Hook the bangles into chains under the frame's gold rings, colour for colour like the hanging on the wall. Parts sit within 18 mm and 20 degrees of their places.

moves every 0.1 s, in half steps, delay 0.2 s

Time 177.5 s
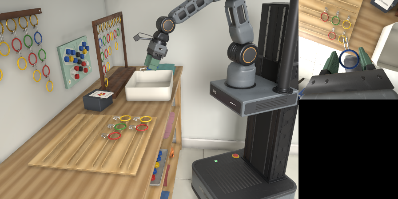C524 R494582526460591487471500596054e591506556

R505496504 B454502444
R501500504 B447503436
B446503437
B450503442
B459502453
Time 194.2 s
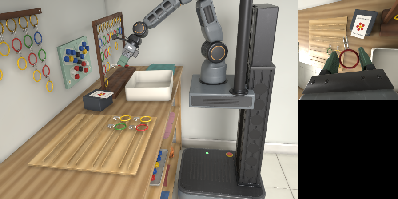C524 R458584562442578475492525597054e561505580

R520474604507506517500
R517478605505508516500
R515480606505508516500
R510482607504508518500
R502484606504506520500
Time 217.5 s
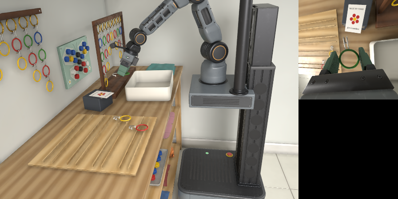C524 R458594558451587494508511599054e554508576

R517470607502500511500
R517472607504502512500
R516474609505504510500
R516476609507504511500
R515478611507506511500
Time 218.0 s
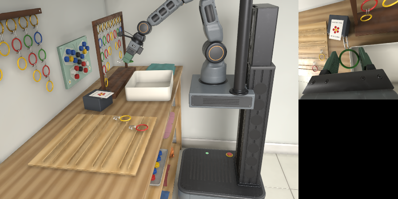C524 R462586587442582495508511599054e565505583

R509480611504506512500
R505484611502506511500
R496484613501504511500
R490484611500504513500
R484486611499504515500
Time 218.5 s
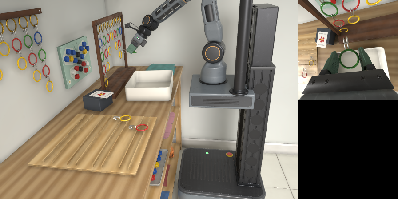C524 R464580621433574500511511599054e567504588

R478486609498502518500
R474486607497500522500
R472484607498500525500
R474484607500502525500
R475484610503502528500
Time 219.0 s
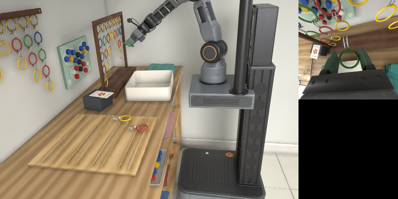C524 R458576647421561499510515598054e557509600

R480484609505502529500
R484484611506502532500
R489482613510504533500
R493484614512506534500
R498486611514508532500
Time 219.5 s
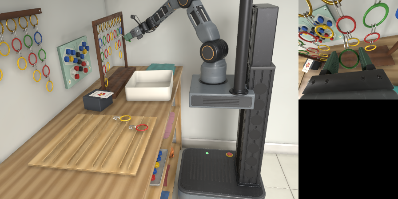C524 R453571678407536503508512599054e550518618

R499488608514510532500
R499490597514510528500
R496494579513508523500
R488496553509506518500
R483498530505504510500
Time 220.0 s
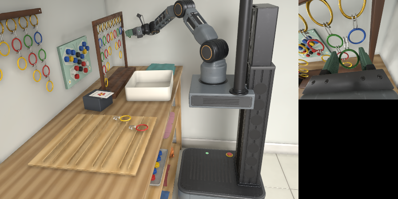C524 R453568706401509513513502599054e546533633

R486498510
hold
hold
hold
hold
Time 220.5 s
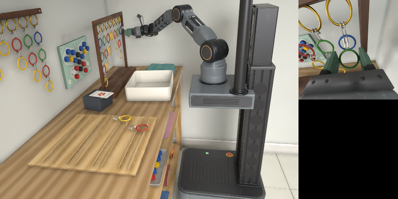C524 R451568710401504514515501599054e545537636

R492510499
R483520501502498501500
R478528503
R480530504
R485528501
R491524501
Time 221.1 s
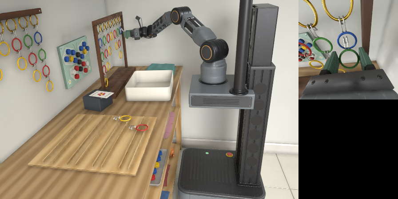C524 R447572710401503513513500599054e542542638

R500520500
R504518499498500499513
R505514497
R503508499500500500500
R502502501
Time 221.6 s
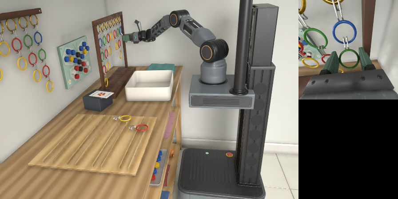C524 R446578710401504514514501599054e541544639

hold
hold
hold
hold
hold
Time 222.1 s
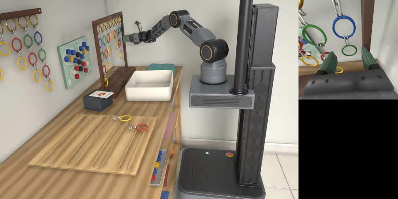C524 R447579710401504514514500599067e541544639

hold
R523500495
R548500489
R572498474498500493500
R581498455496498486500
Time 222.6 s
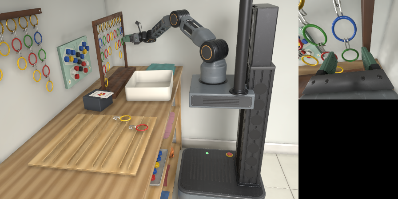C524 R452579709401503514514500599067e543541638

R578500431492498480500
R565502414489496475500
R552504402490494473500
R542506396488494473500
R530508392487494470500
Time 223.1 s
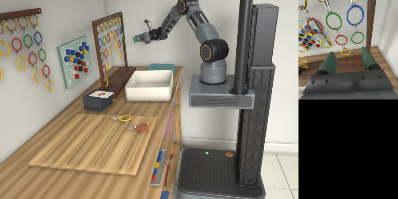C524 R471579690403522511512505599067e555520624

R523506389487494470500
R519506388489494469500
R514506389489496469500
R510508389491498470500
R508508389493498470500
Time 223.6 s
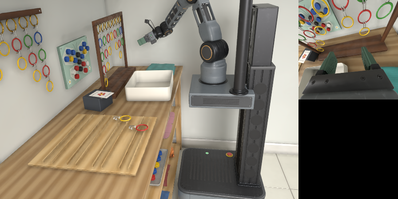C524 R477581664411546504511512599067e563508604

R506508388495496471500
R504510389494496473500
R501514391496496475500
R501516391497496478500
R501518392496494480500
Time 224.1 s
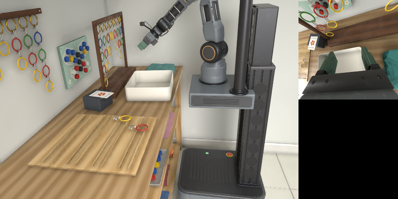C524 R479584633427568499513515598067e572504588

R502520393496494482500
R505522392495494484500
R509522391497494484500
R509522393497492484500
R509522393496492486500
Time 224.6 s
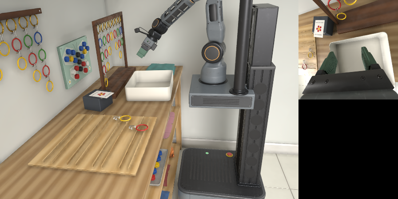C524 R480589603441580494511515598067e577503583

R505524392496494486500
R501524392495494484500
R496526393495494484500
R494526394497496484500
R492528394501498484500
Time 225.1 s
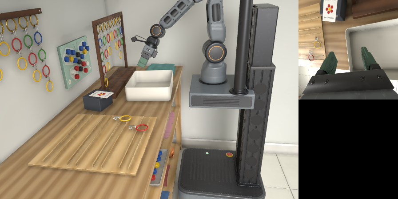C524 R481597571455588489507515599067e573503581

R492530394503500484500
R491532396504502487500
R494532399506504489500
R497534398508504494500
R499536398510506497500
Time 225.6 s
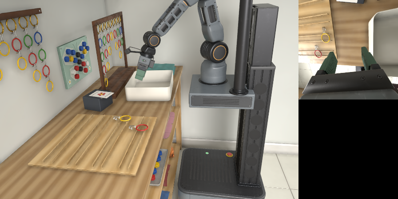C524 R479604546465593493509511599067e558507573

R500536399509506499500
R504538402509506503500
R507538403508506507500
R512540403507506511500
R513542405506506513500
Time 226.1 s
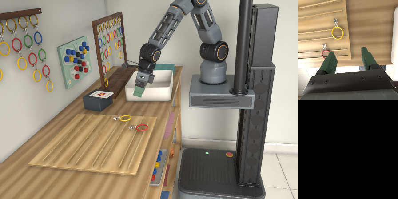C524 R479615515464593505515500599067e548515555

R514544410504506514500
R512544422502504513500
R510542438500502513500
R505536461499502508500
R500528481499500504500
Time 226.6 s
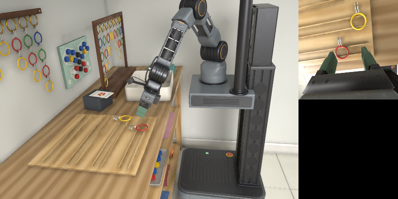C524 R482625494454588511520498598067e545527538

R498514493
hold
R500500500
hold
hold
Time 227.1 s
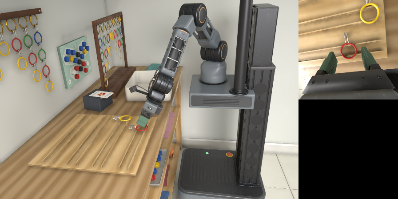C524 R483630489451587510520500598067e544530535

hold
R493512502
R487526502
R484532503
R484528503499500502495
R489520502
R493514502
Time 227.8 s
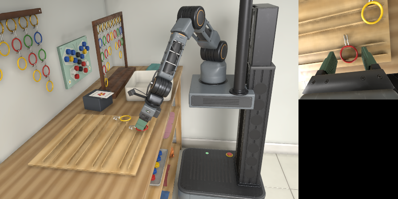C524 R480636490451587510520500598067e541534533

R496508501
R498504499500500500495
hold
R500500500500500500495
hold
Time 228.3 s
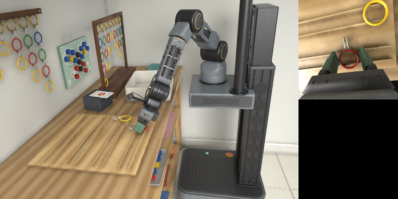C524 R478639490451586510520500598057e540535532

R500500500500500500495
R500496500
R499476502
R498454506498500499500
R495430520497498497500
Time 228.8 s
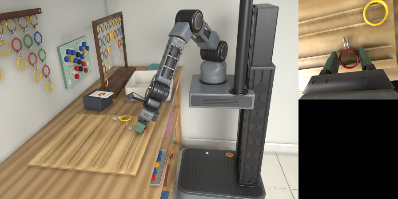C524 R478638490451586510520500598054e541534533

R494416536497498495500
R493416557496496494500
R493424571496494494500
R491434582494492494500
R491444588493492496500
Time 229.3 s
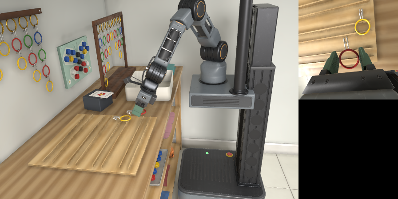C524 R477618500454588506517502598054e546519548

R491452594493494496500
R492460599495494496500
R489466600494494498500
R489472602494494498500
R491476602496496501500
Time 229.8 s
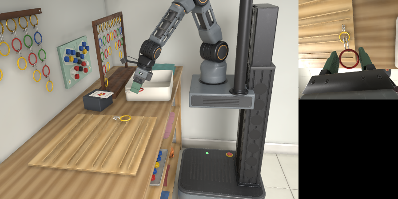C524 R475604525458591497510508599054e555509566

R492476605497498503500
R494478606498498506500
R494480606498498506500
R496480606499500508500
R496478606501502511500
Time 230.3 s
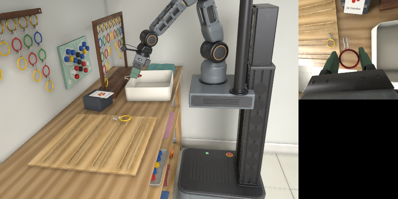C524 R473597557456589491506514599054e563505578

R498478607502502511500
R499482608504502512500
R499484609506504513500
R499486609506506513500
R497488609505506510500
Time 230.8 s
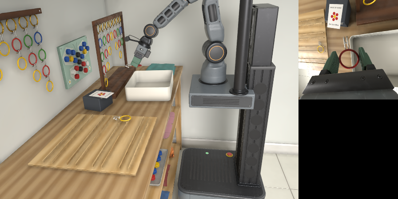C524 R472592583447584492507514599054e570504583

R493490609503504510500
R486492609501504509500
R481496607499504510500
R473496605497502514500
R469496604496500518500
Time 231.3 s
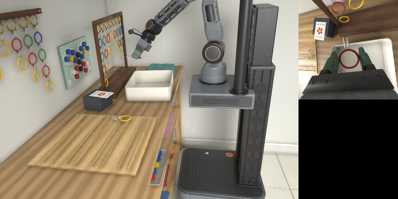C524 R469589616438578495510514599054e566505588

R467498603495500520500
R465498602497500522500
R465496602500500525500
R467496605501502528500
R468496605503502528500
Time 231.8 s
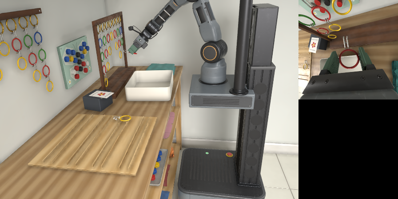C524 R460588645423564493506519598054e554510603

R472498607504502531500
R479498607506504532500
R485498607508506532500
R489500608512508532500
R493502609514510532500
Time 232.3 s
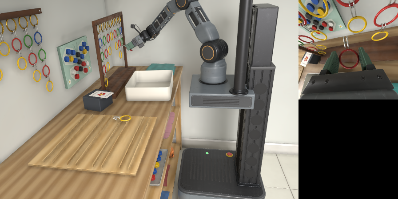C524 R454587671409542497504516599054e547522621

R498502607514510532500
R501502602515512530500
R500504587516512527500
R495506570514510522500
R488504547508506513500
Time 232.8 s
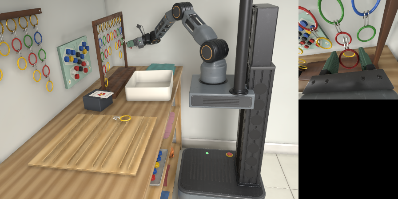C524 R454587700401514509510505599054e544538636

R483504524506504508500
R487500506
R494500500
hold
hold
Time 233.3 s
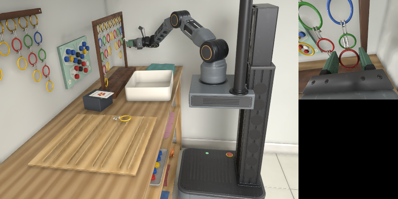C524 R452588710401503515515499599054e542545640

hold
hold
R491508501
R480518502
R476528502
R478530503
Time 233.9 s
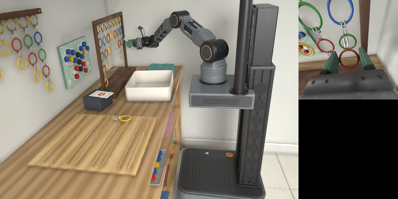C524 R449589710401503514514499599054e541548641

R486528504
R493524502
R500520500
R503518499500500500513
R504512499
